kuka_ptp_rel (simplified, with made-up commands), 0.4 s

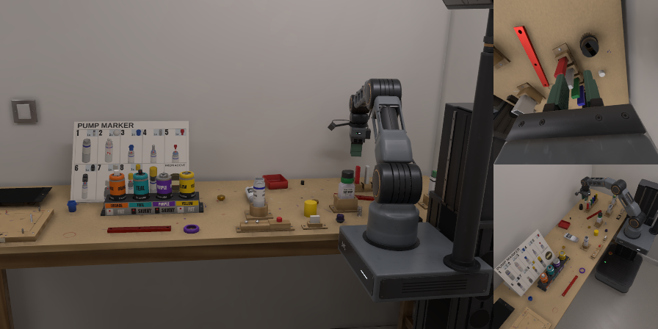R joints 99 41 70 1 70 -83, -22 -552 144, 1 1 -100, -27 -96 -1, 28. Torso joints 492. Base. Camera 641 1229 647, -13 -95 -29, -99 13 1

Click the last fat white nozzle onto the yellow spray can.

PTP_REL {A1 6.12, A2 12.56, A3 -19.61, A4 0.36, A5 6.79, A6 -19.09}
